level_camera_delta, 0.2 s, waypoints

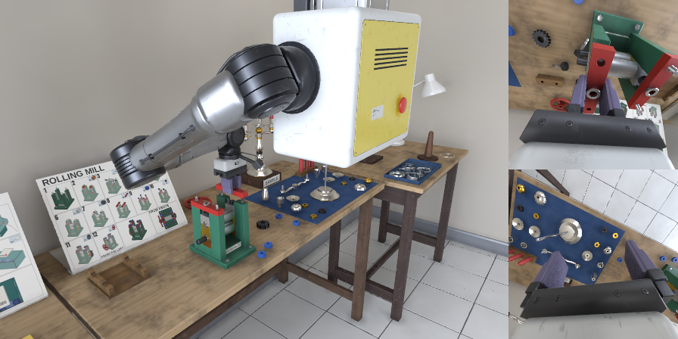R 238 305 1311, 37 93 -5, -12 0 -99, 94. L -81 422 1053, 0 100 0, -67 0 -75, 24. Base. Camera 625, -1 32 95, 100 2 0

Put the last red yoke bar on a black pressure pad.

R499501500500501501500 L500518500500501500476 B500500500
